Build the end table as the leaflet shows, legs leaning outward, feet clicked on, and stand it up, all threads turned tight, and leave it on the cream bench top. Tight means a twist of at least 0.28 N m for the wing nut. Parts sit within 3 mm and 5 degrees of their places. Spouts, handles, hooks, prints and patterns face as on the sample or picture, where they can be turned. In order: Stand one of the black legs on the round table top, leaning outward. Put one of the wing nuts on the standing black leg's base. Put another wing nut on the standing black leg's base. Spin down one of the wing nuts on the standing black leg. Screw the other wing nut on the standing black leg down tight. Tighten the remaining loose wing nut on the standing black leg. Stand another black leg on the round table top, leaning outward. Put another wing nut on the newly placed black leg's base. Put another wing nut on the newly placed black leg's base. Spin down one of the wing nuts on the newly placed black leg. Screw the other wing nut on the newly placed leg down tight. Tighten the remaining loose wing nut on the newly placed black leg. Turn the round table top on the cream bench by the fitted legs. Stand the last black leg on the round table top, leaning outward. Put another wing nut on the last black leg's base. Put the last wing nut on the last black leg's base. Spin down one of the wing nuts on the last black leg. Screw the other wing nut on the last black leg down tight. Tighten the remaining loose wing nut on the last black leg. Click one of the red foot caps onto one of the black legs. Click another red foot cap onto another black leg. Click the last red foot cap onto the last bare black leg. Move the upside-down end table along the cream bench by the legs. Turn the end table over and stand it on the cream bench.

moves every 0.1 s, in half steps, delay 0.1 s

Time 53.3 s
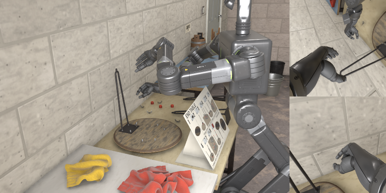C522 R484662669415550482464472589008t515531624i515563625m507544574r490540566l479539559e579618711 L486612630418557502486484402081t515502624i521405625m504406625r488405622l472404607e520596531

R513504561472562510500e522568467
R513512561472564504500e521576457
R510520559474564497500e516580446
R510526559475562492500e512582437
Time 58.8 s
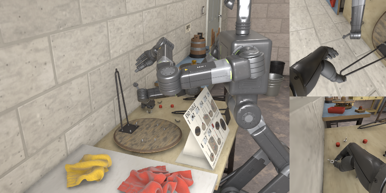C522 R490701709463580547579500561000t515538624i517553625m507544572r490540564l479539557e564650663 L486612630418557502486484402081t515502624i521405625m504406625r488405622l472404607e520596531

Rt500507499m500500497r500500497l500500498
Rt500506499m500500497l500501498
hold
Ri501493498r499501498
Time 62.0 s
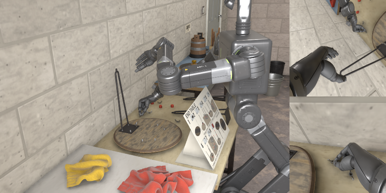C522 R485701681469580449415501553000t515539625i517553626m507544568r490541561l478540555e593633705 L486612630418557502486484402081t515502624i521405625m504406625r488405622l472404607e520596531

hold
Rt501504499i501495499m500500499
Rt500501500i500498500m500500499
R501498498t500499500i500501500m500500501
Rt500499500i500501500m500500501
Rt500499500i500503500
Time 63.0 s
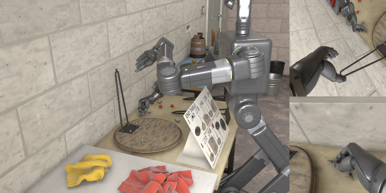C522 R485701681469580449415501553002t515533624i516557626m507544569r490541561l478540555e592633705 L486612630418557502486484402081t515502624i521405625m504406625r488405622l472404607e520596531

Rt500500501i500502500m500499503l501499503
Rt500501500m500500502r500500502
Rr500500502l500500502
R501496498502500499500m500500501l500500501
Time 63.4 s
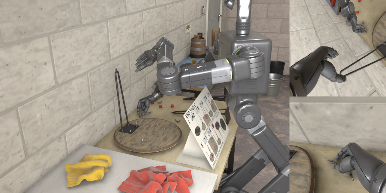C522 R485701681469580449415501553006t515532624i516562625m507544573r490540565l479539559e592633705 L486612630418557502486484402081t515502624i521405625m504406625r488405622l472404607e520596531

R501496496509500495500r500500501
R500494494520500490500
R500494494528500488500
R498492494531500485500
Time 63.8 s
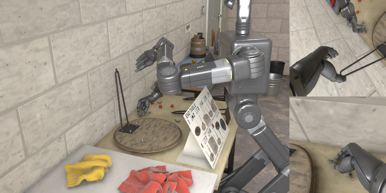C522 R485701680474588460415499553006t515532624i516562625m507543574r490540566l478539559e592635704 L486612630418557502486484402081t515502624i521405625m504406625r488405622l472404607e520596531

R498492492533500485500e479504491
R498492492533500485500
R500494492531500485500
R500494494527500486500
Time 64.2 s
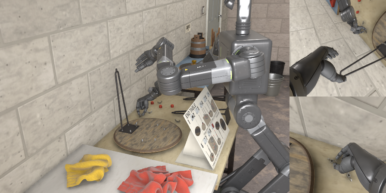C522 R485701680482596477415497553006t515532624i516562625m507543574r490540566l478539559e588636702 L486612630418557502486484402081t515502624i521405625m504406625r488405622l472404607e520596531

R499494496518500491500
hold
hold
hold
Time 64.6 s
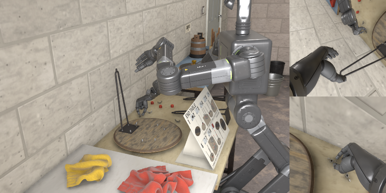C522 R485700680486598485415496552006t515532624i516562625m507543574r490540566l478539559e585637700 L486612630418557502486484402081t515502624i521405625m504406625r488405622l472404607e520596531

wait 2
R501498498501498502500
R499498496t500502500i500498500
R499498498500498500500t500504500i500496500
Ri500496500
Rt500504500i500495500
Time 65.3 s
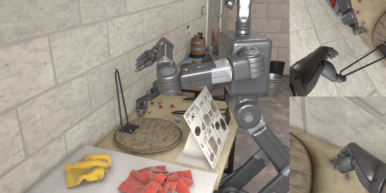C522 R484700680486598485414496552001t515535624i516558625m507543574r490540566l478539559e585637700 L486612630418557502486484402081t515502624i521405625m504406625r488405622l472404607e520596531

Rt500504500i500495500
Rt500504500i501495500
Rt500504500i501495500
R501498498t500501499i500498499
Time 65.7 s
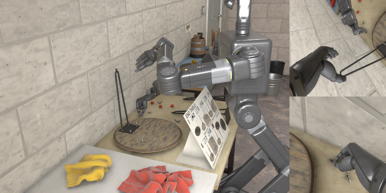C522 R484700680486598485414496551000t515538624i516554626m507543574r490540566l478539559e585637700 L486612630418557502486484402081t515502624i521405625m504406625r488405622l472404607e520596531

Rt501504499i501495498m500500498r500500498l500500499
Rt501504498m500500497r500500497l501500497
Rt501505499i501495499m500500497r500500497
Rm500500497r500500497l501501498
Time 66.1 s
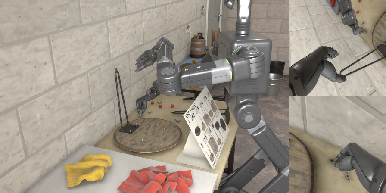C522 R484700680486598485414496551000t515539624i517553626m507543571r490540563l479539557e585637700 L486612630418557502486484402081t515502624i521405625m504406625r488405622l472404607e520596531

Rt500505499m500500497r500501498l500501498
Rr500501498
hold
hold
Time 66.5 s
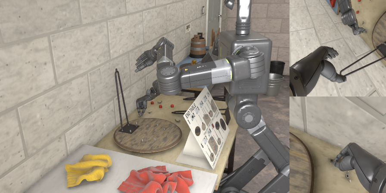C522 R484700680486598485414496551000t515539624i517553626m507543568r490541561l479540555e585637700 L486612630418557502486484402081t515502624i521405625m504406625r488405622l472404607e520596531

R502474493
R502450485
R500432461
R498434434500502500500
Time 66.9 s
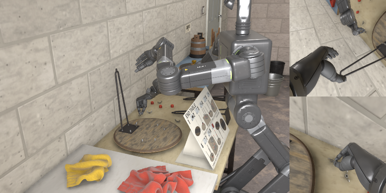C522 R484695678486598485414496551000t515539624i517553626m507543568r490541560l479540555e585635702 L486612630418557502486484402081t515502624i521405625m504406625r488405622l472404607e520596531

R498442409500504500500
R498448395500506500500e464524460
R500454386500506500500e457528450
R498456387500506500500e451528443
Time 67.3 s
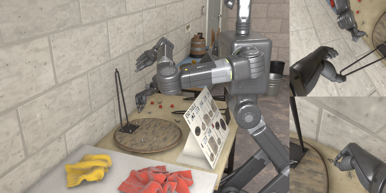C522 R484683659486598485416496554000t515539624i517553626m507543568r490541560l479540555e579640695 L486612630418557502486484402081t515502624i521405625m504406625r488405622l472404607e520596531

R497458385500506500500e449528435
R495460385500506500500
R491462384
R483474386501504498500
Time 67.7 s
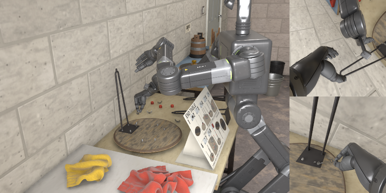C522 R483676637485598486418496558000t515539624i517553626m507543568r490541560l479540555e569645681 L486612630418557502486484402081t515502624i521405625m504406625r488405622l472404607e520596531

R464498400
R451526418500504500500
R453552449e468502444
R466564474
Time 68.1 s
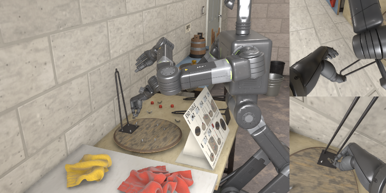C522 R475680621486598486420496559000t515539624i517553626m507543568r490541560l479540555e560646666 L486612630418557502486484402081t515502624i521405625m504406625r488405622l472404607e520596531

R483562492
R495548497
R502526499
R502510499
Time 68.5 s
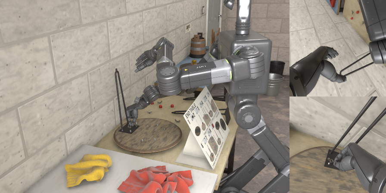C522 R472689620486598486420496559000t515539624i517553626m507543568r490541560l479540555e560648663 L486612630418557502486484402081t515502624i521405625m504406625r488405622l472404607e520596531

hold
Rt502505498
hold
hold
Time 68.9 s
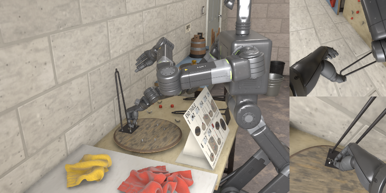C522 R472690620485598486420496559000t516539624i517553626m507543568r490541560l479540555e560648663 L486612630418557502486484402081t515502624i521405625m504406625r488405622l472404607e520596531

hold
R503500497
R503502497
R503502497
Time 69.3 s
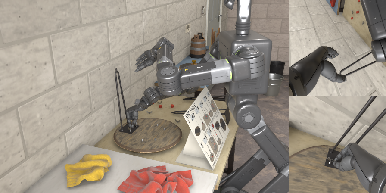C522 R472690620485598486420496559000t516539624i517553626m507543568r490541560l479540555e561648663 L486612630418557502486484402081t515502624i521405625m504406625r488405622l472404607e520596531

R501502498
R501502498
R501502498
R502502499
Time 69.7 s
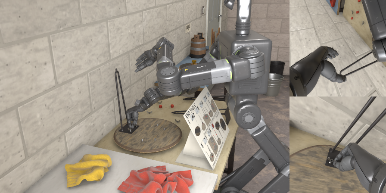C522 R472691620485598486420496559000t516539624i517553626m507543568r490541560l479540555e561648663 L486612630418557502486484402081t515502624i521405625m504406625r488405622l472404607e520596531

R502504499
R502504499
R502504499
R502504499t500504499
